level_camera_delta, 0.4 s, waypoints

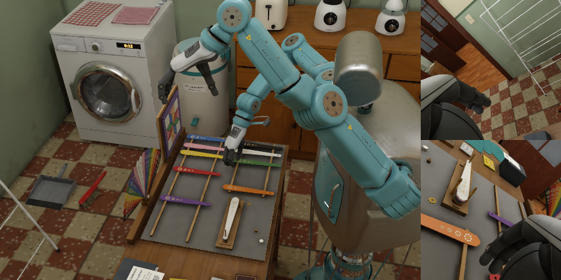R 44 1149 1275, -1 100 -3, -63 -3 -78, 27, tips 15 25 125, 24 68 125, 6 68 125. L -72 589 891, 0 100 0, 99 0 12, 96, tips 15 12 123, 21 -106 124, 4 -106 125. Base. Camera 1225, -3 63 77, 100 4 0

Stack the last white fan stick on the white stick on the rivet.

R593519588499448499500t500500500i500499500m500500500 L500500500 B500500500
